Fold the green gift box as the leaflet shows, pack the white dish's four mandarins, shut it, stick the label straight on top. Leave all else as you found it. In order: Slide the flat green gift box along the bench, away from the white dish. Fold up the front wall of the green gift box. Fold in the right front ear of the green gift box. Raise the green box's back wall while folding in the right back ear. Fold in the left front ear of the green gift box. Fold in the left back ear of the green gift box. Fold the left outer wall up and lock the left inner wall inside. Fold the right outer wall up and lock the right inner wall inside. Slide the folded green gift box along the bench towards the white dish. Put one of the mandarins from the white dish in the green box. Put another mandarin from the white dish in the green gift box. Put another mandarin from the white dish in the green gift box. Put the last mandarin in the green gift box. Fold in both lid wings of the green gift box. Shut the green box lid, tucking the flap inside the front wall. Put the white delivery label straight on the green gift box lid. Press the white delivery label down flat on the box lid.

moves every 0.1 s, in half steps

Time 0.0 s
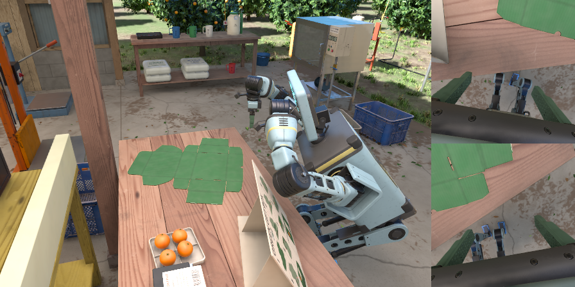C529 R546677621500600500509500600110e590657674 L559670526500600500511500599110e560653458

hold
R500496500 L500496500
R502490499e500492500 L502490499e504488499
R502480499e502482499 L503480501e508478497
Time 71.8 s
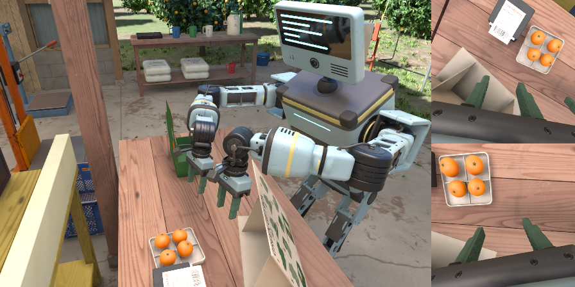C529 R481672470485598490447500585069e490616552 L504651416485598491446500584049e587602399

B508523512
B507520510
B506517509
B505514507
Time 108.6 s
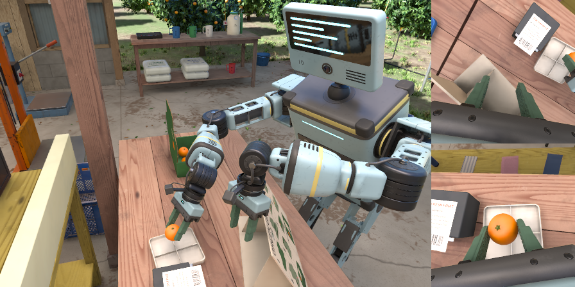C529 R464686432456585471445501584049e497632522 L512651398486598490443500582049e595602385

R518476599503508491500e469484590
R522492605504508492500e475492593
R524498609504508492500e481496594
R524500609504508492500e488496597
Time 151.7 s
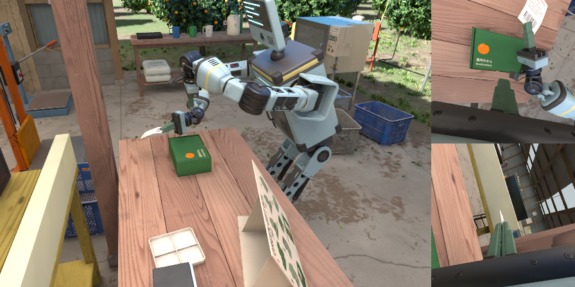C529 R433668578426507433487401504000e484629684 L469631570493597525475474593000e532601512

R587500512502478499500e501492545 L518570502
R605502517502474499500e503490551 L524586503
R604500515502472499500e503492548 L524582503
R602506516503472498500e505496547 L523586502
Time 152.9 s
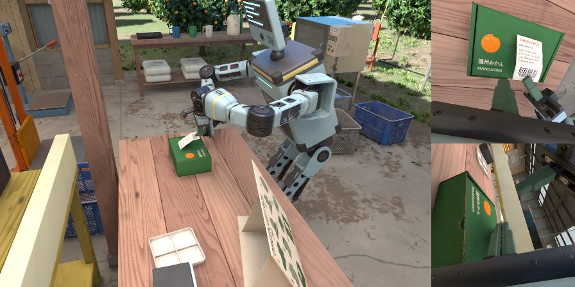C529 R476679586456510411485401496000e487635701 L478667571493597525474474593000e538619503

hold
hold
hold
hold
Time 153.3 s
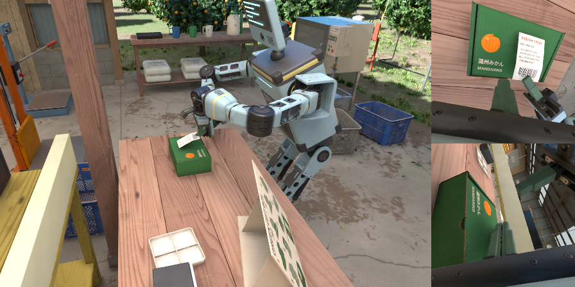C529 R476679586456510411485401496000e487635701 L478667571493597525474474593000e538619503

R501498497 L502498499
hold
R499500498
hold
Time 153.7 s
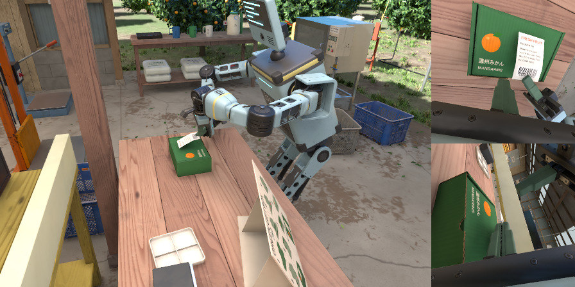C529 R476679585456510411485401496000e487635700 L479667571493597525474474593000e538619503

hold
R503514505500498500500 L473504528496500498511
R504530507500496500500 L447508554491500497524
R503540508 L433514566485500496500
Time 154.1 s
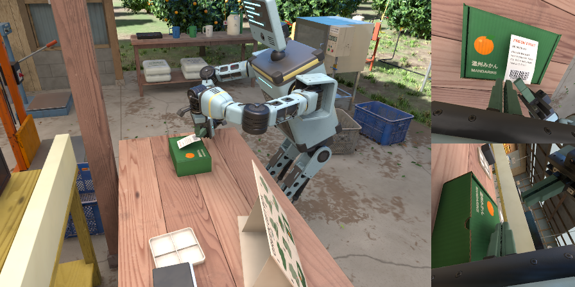C529 R477682586457510410485401496000e488637701 L473668576495597522474477594012e532619510

R501536504 L432522557482500495523
R502524499 L433538533481500496500e447498598
L436552509479500497500
L443566494481498496500
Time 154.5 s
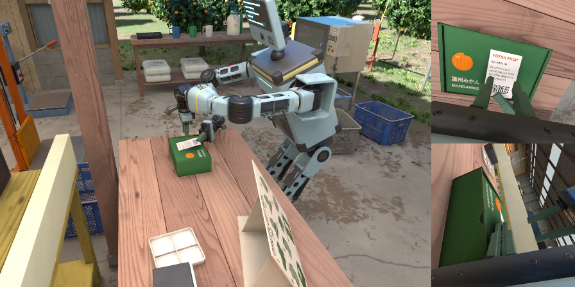C529 R477687586457510410485401496000e489641701 L459675584498600508474492596035e520619531

L456574491483500497500
L476560492490500499500
L492538496
L499528496498500501500
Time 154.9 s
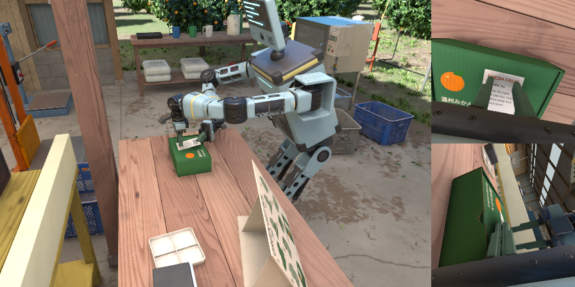C529 R477687586457510410485401496000e489641701 L453688583500600500473500596035e518625541

R500500500502500499510 L499526498
R498498501 L500518500
R498494501500500500500
R500494500
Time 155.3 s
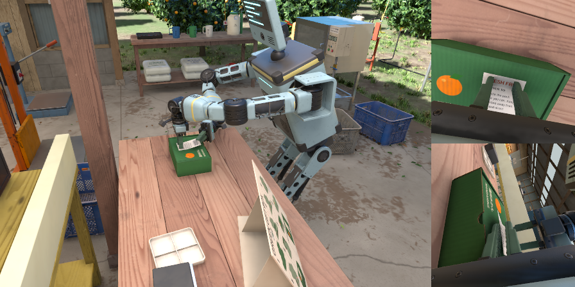C529 R477687586457511410485401495010e489640701 L453690583500600500473500596034e518626541

R504494502
R522496507e498496501
R542498516500500500506e500500507
R551494526e503500519
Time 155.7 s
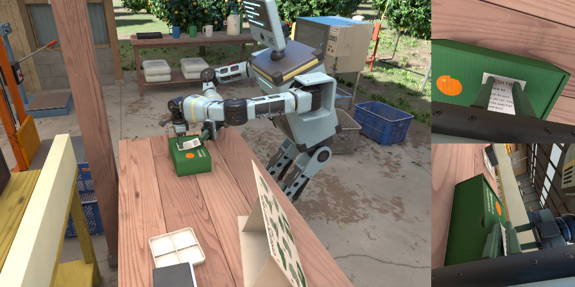C529 R482686588457511410485401495014e489640702 L453690583500600500473500596034e518626541

R545486542500500500510e509496535 L500504500
R524478566e516482564 L500488500
R503474584500500500506 L507474503
R488470594e545478612 L537476512e508478468
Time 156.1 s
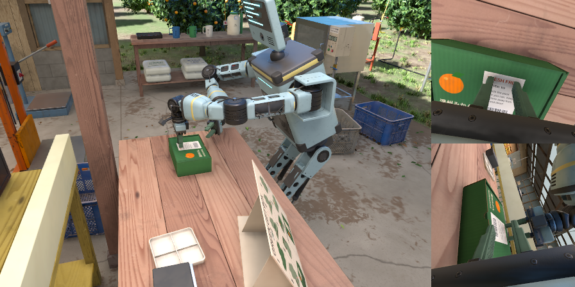C529 R488681601457511410485401495030e492637715 L454688583500600500473500596035e518625540

R485474589 L565498519e514488452
R489486555 L551522512
L519538504
L502528499
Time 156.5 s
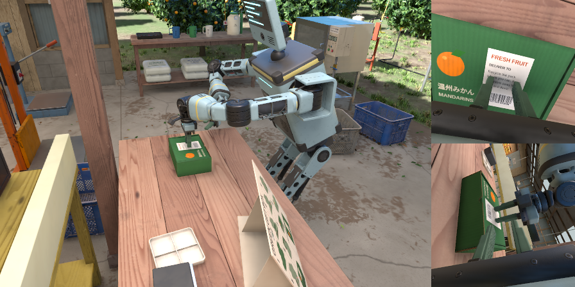C529 R486678613457511410485401495030e500633729 L463690586500600500473500596034e520625534

L497508499
R498500501 L500492500
L504476502
L533476510
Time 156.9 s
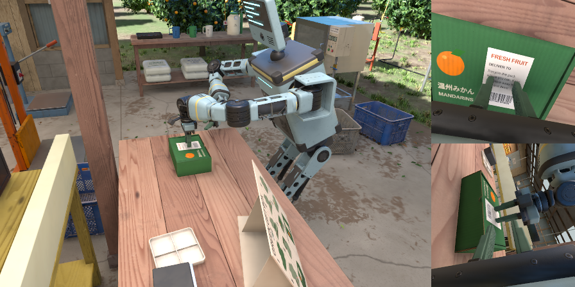C529 R485678613457511410485401496030e500634729 L463688586500600500473500596035e520624533

L562494517
L549520513e508504480
L518534505
L501526502
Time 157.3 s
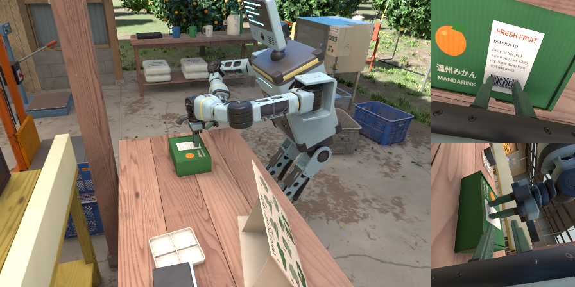C529 R486678613457511410485401496030e500633729 L472691588500600500473500596034e522625529

L498512501
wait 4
R497500499
hold
R496502501
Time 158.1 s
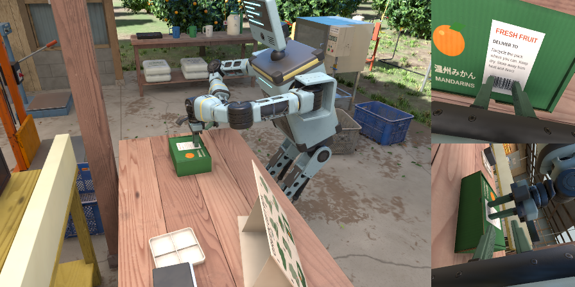C529 R486678613457511410485401496030e500633729 L472691588499600500473500596034e522625529

hold
hold
hold
R497484509500500500530 L500472500499500498508
R493466519 L499434496502500499526
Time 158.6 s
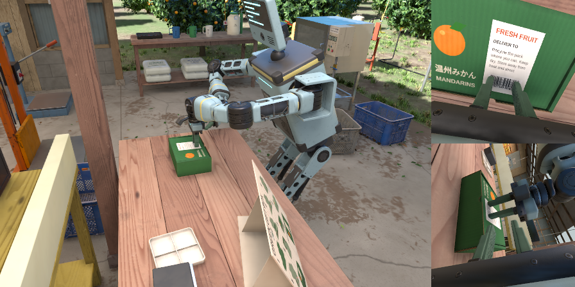C529 R485677614457511410485401495034e500633730 L472689588500600500473500596035e522624529

R494456523 L504408485507500503500
R496458522 L514412471512500504526e523458448
R494460521 L518420455518500505500
R494460521 L520430446522500504516
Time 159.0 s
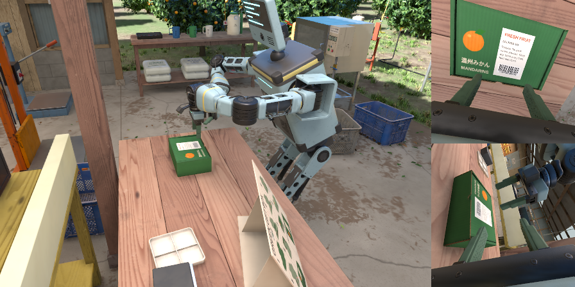C529 R484668619457511410485401495060e505627737 L474670582497600509473491596076e526616519

R493460522 L522438440525500505500
R494462521 L525448440526500507500
R496476512 L518470462517500503500
L506490487
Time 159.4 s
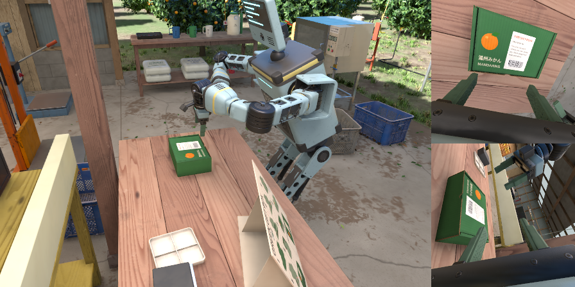C529 R483660623457511410485401495060e509623743 L479659571493597525474474593090e538616503

hold
L498502501500500500500
hold
L502500499
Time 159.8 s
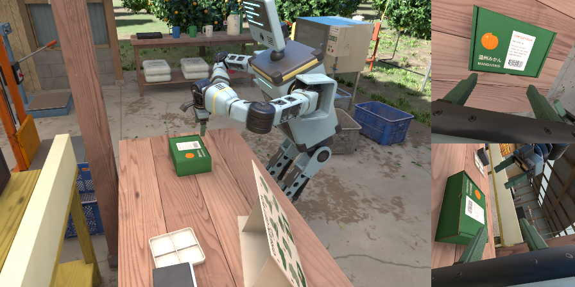C529 R482660623457511410485401496060e509623743 L479659571493597525474474593090e538616503

hold
hold
L498500501
L498500501
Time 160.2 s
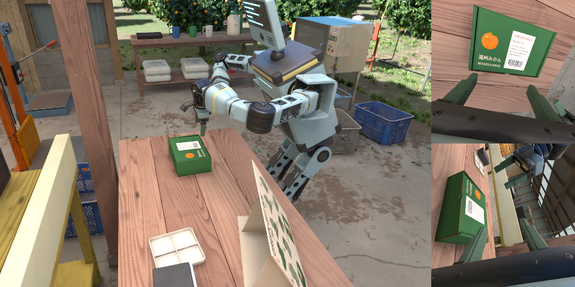C529 R482660623457511410485401496060e509623743 L479659571493597525474474593090e538616503

hold
hold
hold
hold
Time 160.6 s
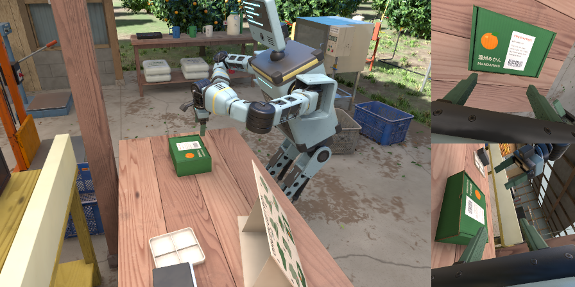C529 R482661623457511410485401496060e509623743 L479659571493597525474474593090e538616503

hold
hold
hold
hold
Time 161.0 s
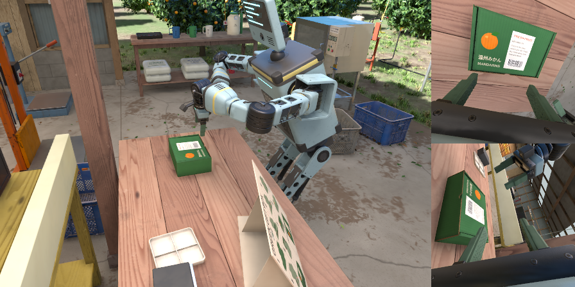C529 R482661623457511410485401496060e509623743 L479659571493597525474474593090e538616503

done
